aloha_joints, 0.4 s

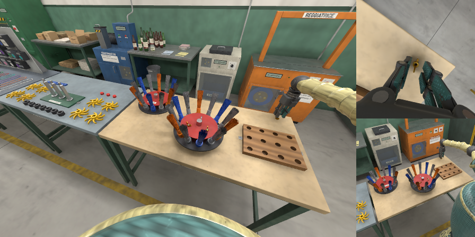R joints 99 31 56 41 118 77 -8, 1001 -460 47, 0 0 -100, 23 -97 0, 30. Torso joints 621. Base. Camera 131 23 627, 72 21 -67, 28 -96 0
[1.726, 0.544, 0.974, 0.720, 2.057, 1.348, -0.148, 0.27, 0.621, 0.000, 0.000, 0.000]

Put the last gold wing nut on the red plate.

[1.707, 0.535, 0.976, 0.702, 2.058, 1.339, -0.154, 0.27, 0.621, 0.000, 0.000, 0.000]
